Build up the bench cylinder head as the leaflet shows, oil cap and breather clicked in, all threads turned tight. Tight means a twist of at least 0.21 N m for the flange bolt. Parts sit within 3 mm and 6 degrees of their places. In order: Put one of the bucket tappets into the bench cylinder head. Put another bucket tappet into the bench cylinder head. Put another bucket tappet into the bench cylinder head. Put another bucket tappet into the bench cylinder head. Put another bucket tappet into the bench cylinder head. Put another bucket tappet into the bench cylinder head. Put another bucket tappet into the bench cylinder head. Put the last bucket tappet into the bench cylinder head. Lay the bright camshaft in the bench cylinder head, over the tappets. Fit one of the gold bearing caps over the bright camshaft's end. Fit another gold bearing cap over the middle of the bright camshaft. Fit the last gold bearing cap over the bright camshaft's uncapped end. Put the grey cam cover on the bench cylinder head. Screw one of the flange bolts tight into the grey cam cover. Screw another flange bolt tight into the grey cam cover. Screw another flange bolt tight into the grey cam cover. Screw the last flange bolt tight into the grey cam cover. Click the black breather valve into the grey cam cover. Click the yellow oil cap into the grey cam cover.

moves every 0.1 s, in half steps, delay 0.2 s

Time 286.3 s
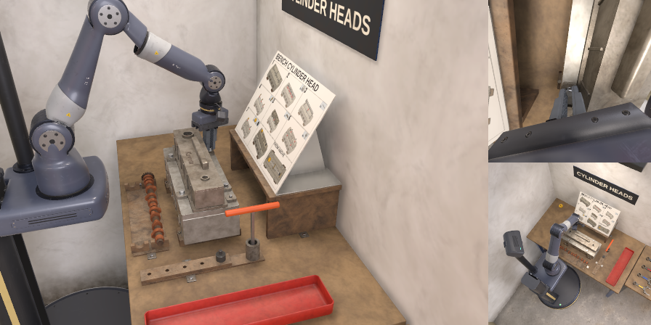C530 R471670570492600498414492450011e413559549

R499498497489612499500
R499498497489612499500
R499498497489612499500
R499498497490612497500
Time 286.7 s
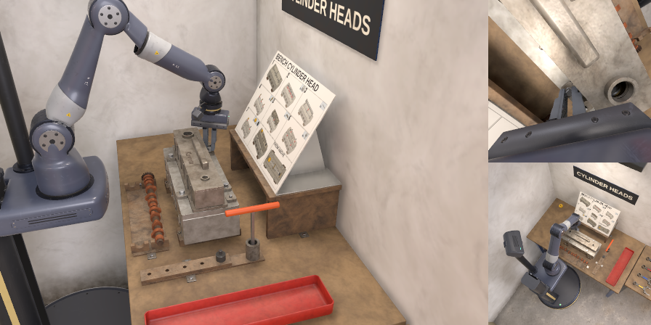C530 R471670570492600498406493532011e413559549

R498498499490604497500
R498498499494566499500
R499498497498524499500
hold
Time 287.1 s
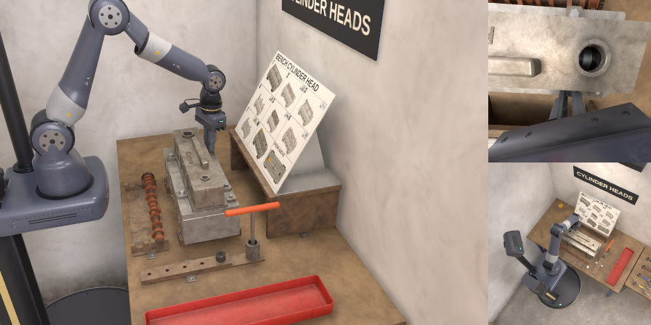C530 R471670570491600497449498586011e413559549

hold
R499498497500500500510
R499498497500500500507
hold
R498500499
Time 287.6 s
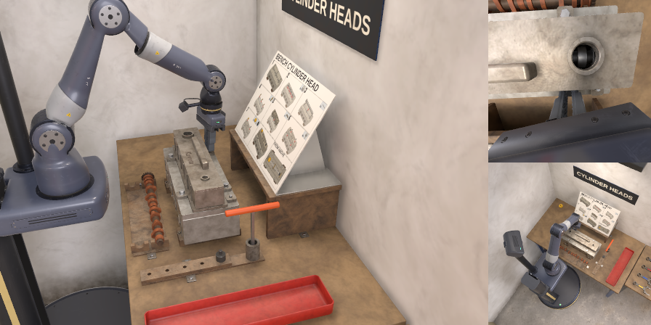C530 R471670570491600498450498587018e413559549

R498498499502474501500
R500492500506430501500
R502488501508398502500
R504490500510388503500
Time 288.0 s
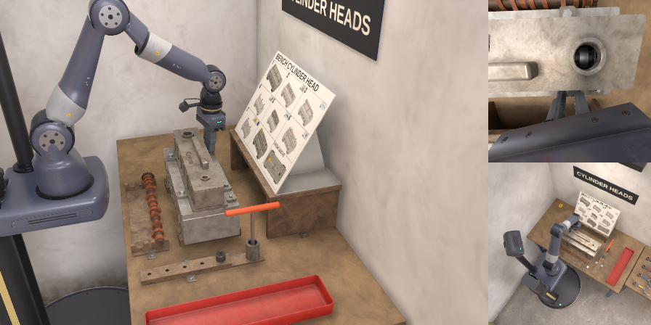C530 R471670570491600497438497578018e413559549

R503494499510390503500
R501496498510390503500
R500498500510390503500
R500498500510388503500
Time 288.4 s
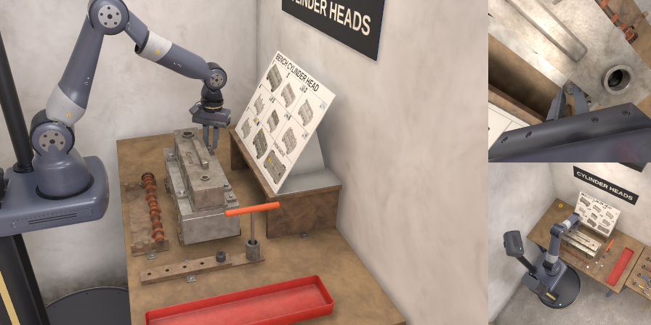C530 R472668570492600497401492507018e413559549

R498498499508386502500
R498498499508388502500
R498500499509390505500
R499500497509388505500
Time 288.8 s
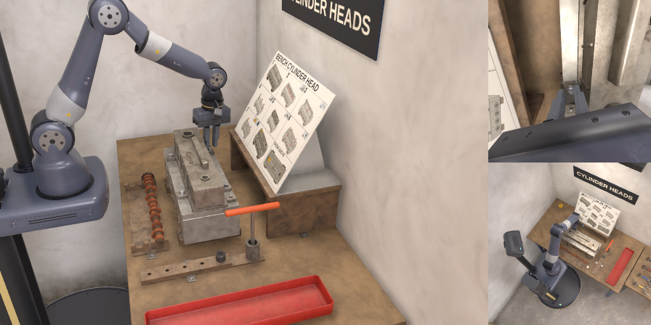C530 R472668570492600497429492430018e412559549

R499498497510390503500
R498498499510388503500
R498500499510388503500
R498500499510388503500
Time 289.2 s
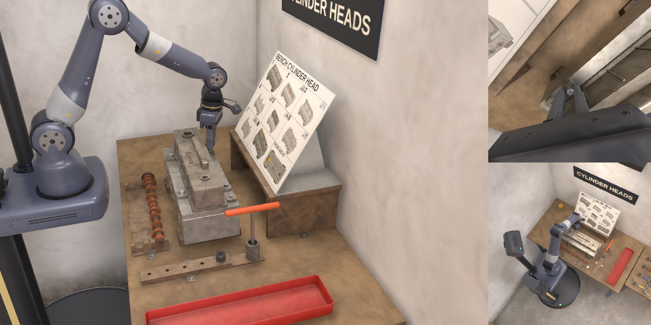C530 R472668570492600497504498400018e413559549

R499498497510388503500
R499498497510388503500
R500498500508390502500
R500500500508390502500
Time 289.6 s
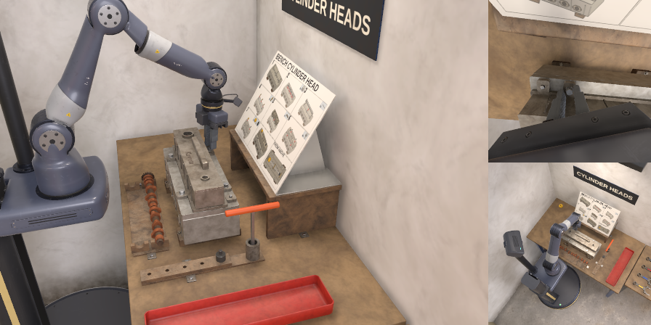C530 R472668570492600498578505437018e413559549

R498500499510388503500
R499498497509390505500
R499498497510388503500
R498500499510388503500
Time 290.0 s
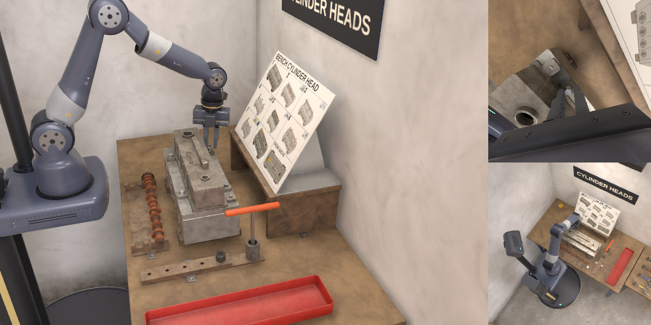C530 R472668570492600498598509515018e413559549

R496500498510388503500
R496504498508390502500
R495508497510388503500
R492510498510388503500
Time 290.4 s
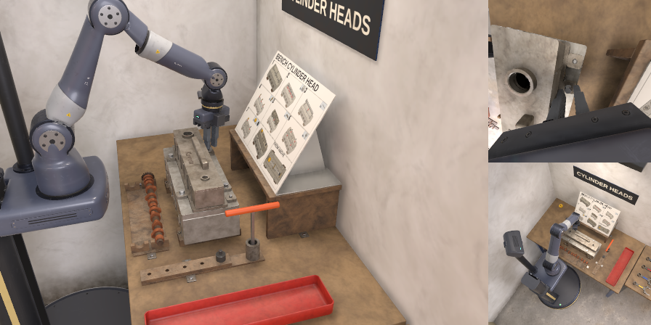C530 R472669570491600497554507584018e413559549

R495508497508414502500
R496502498504456500500
hold
R498498499500500500500
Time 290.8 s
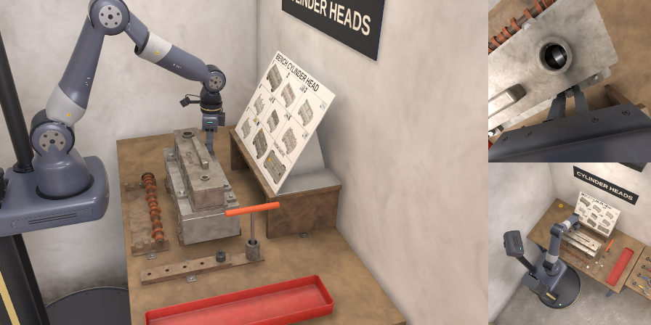C530 R471671570492600497487502599018e413559549

hold
R501500498500500500482
hold
hold
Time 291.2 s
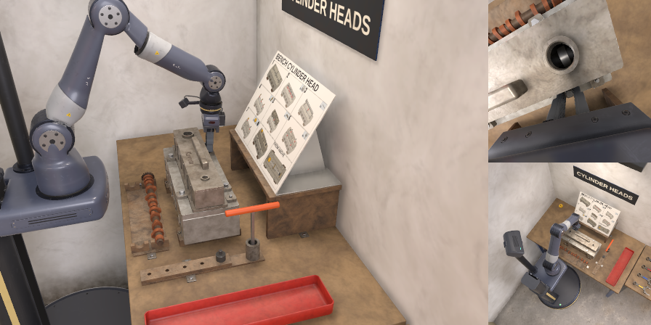C530 R471670570492600497485501599017e413559549

hold
R499500497498526499500
R499500497495570497500
R499500497490600497500
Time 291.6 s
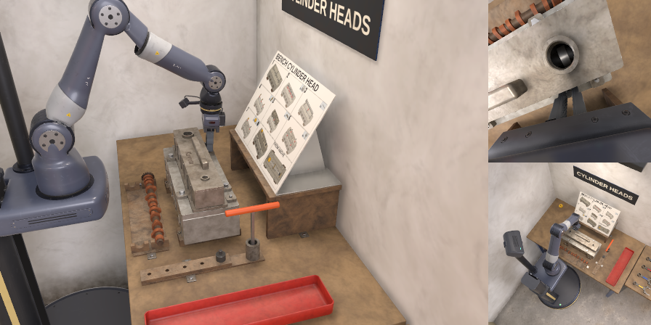C530 R471671570492600497488501599013e413559549

R499500497487612498500
R499500497487612498500
R499500497490610497500
R498500499490610497500
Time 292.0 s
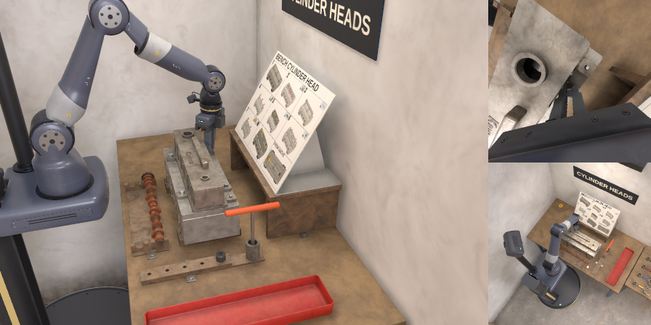C530 R471671570492600497566507574012e413559549

R498500499489610499500
R498500499489610499500
R499500497489612499500
R499500497489612499500
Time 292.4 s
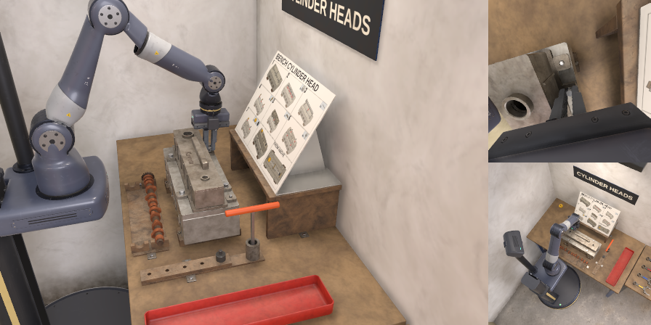C530 R471671570492600498599508511011e413559549

R499500497491610500500
R498500499492612498500
R498500499490612497500
R499500497490612497500
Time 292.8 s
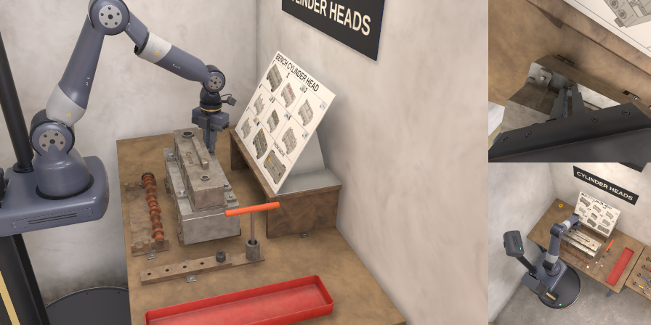C530 R471671570492600498574504433011e413559549

R499500497490610497500
R499500497490612497500
R499500497490612497500
R499500497488610496500
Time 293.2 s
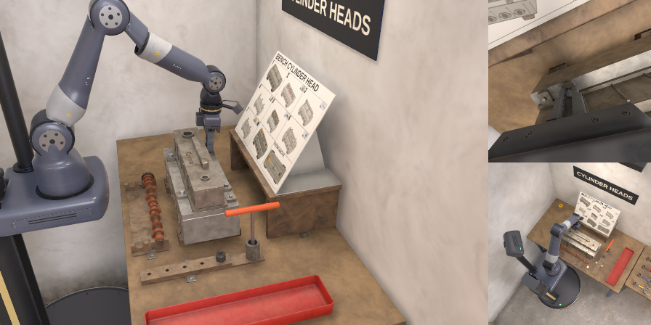C530 R471671570491600498499498400011e413559549

R499500497487610498500
R499500497487612498500
R499500497487612498500
R499500497487610498500
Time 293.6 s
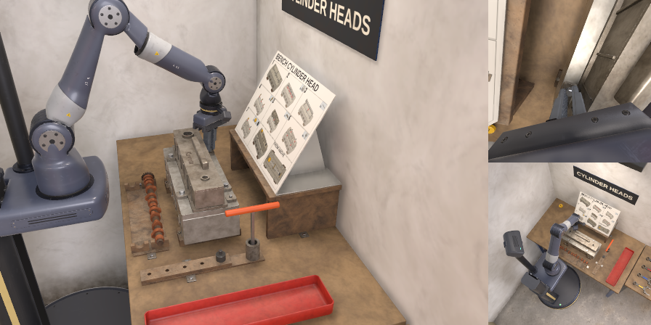C530 R471671570492600499425493434011e413559549

R499500497489612499500
R499500497489610499500
R499500497489610499500
R499500497489612499500
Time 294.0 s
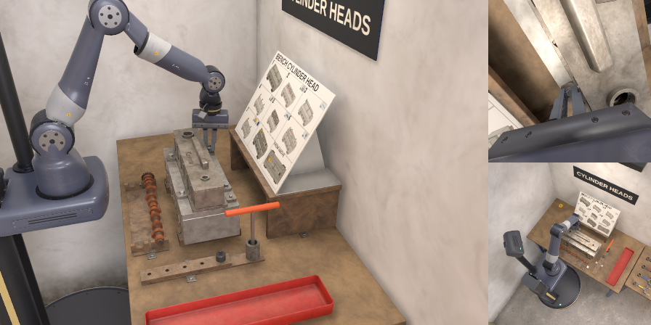C530 R471671570493600498401493512011e413559549

R499500497491612500500
R499500497492588498500
R499500497496542498500
hold
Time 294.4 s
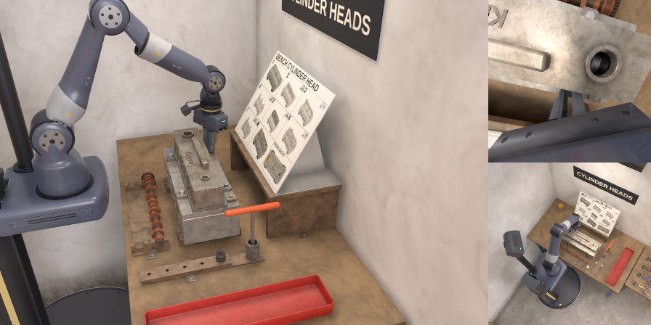C530 R471671570492600498441497581011e413559549

hold
R499500497500498500510
R499500497500500500507
hold
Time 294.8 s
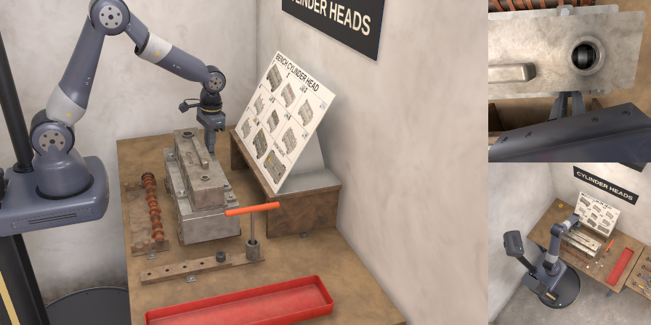C530 R471671570492600498450498587011e413559549

hold
R498498499500490500500
R500492500504452502500
R502488501508412502500
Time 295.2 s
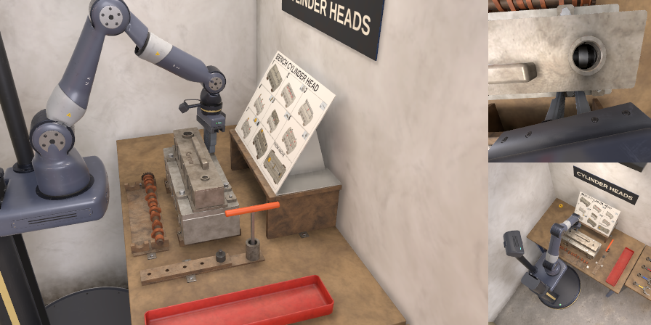C530 R471671570492600498450498586021e413559549

R504488502510394503500
R503490499510388503500
R501494498508390502500
R501496498510388503500
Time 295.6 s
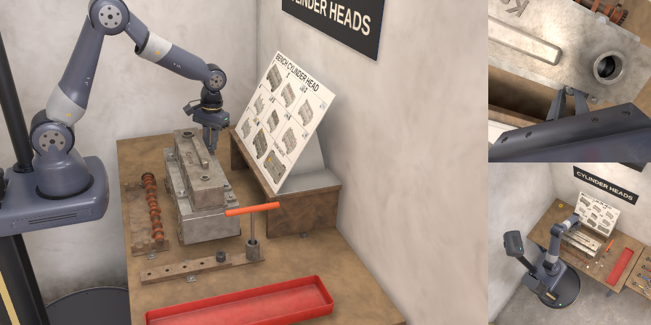C530 R471669570491600497408493538018e413559549

R500498500510388503500
R498500499510390503500
R498500499510390503500
R498498499510390503500
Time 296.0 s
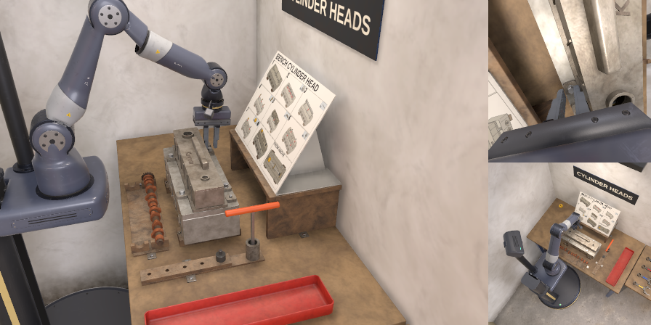C530 R472669570492600497411492456018e413559549

R499498497508388502500
R499498497508388502500
R498500499509386505500
R498500499509390505500
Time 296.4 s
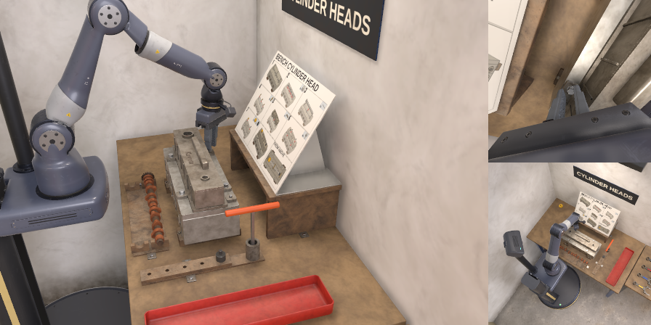C530 R472669570492600497474495404018e413559549

R500500500510390503500
R498498499510388503500
R498498499510390503500
R499498497510388503500
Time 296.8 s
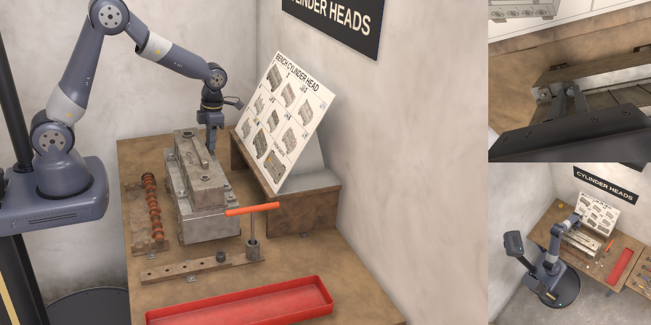C530 R472669570492600497554502416018e413559549

R499498497510388503500
R498498499508388502500
R500500500508388502500
R498500499510388503500
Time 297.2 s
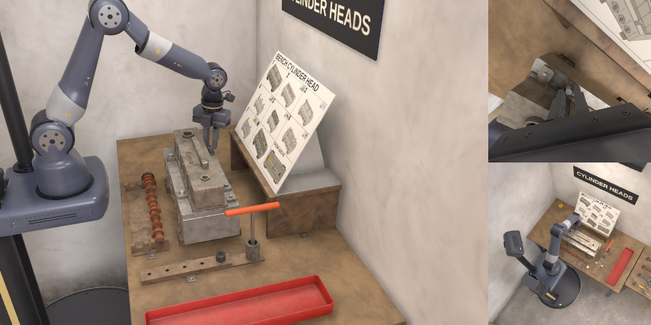C530 R472668570491600497598508484018e413559549

R499498497510390503500
R499498497510388503500
R496502498510388503500
R495506497510390503500
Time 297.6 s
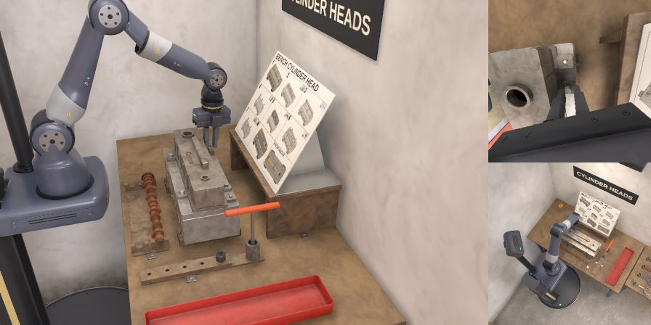C530 R472668570492600497577508564018e413559549

R493510496510388503500
R495510497508396502500
R496506498504436500500
R498502499502476501500
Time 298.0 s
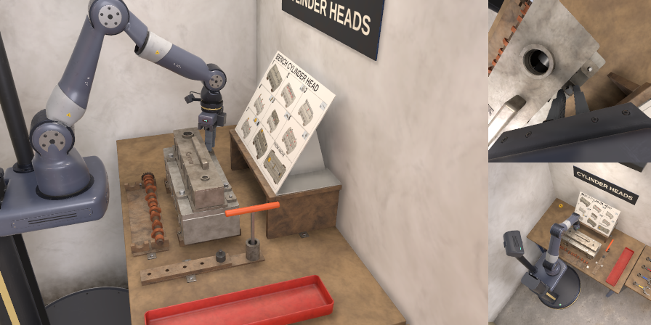C530 R471670570492600498505503600018e413559549

hold
hold
R498498499500502500482
hold
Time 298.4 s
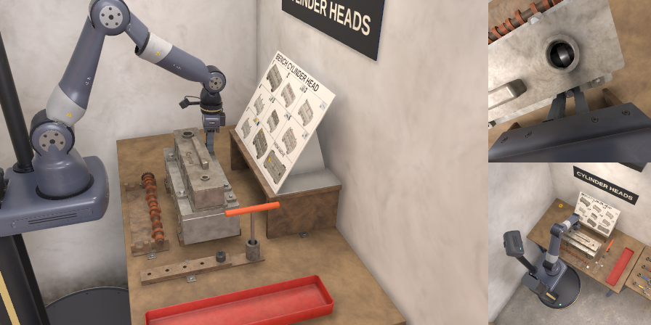C530 R471671570491600497485501599018e413559549

hold
hold
R499498497500508500500
R499500497496548498500
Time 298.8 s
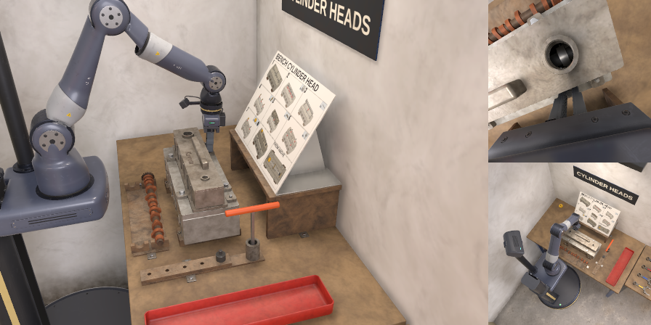C530 R471671570491600497486502599013e413559549

R499500497493590496500
R499500497488608496500
R499500497487614498500
R499500497489616499500
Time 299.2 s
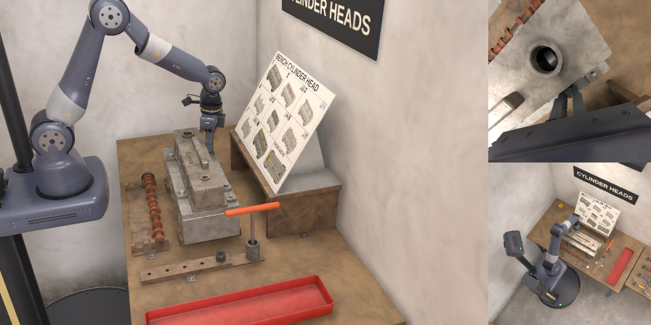C530 R471671570492600498530504595013e413559549

R499500497490616497500
R499500497490614497500
R498500499490614497500
R498500499489612499500
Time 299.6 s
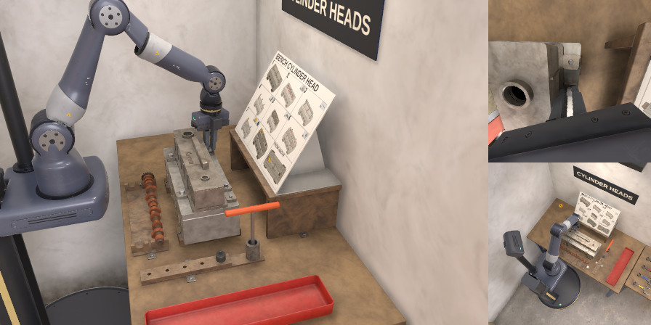C530 R471671570492600498592508537012e413559549

R498500499489614499500
R498500499491616500500
R498500499491614500500
R498500499491616500500
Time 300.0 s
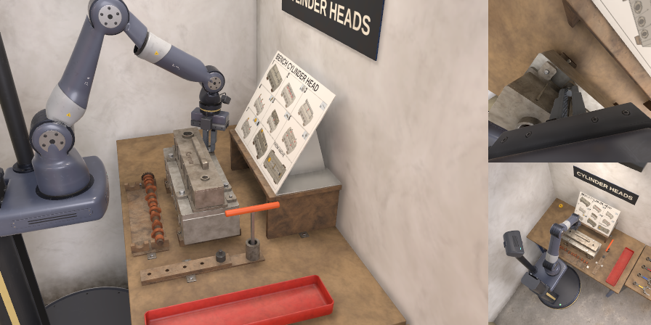C530 R471671570493600497589505455011e413559549

R499500497490616497500
R499500497490612497500
R499500497490616497500
R499500497488616496500
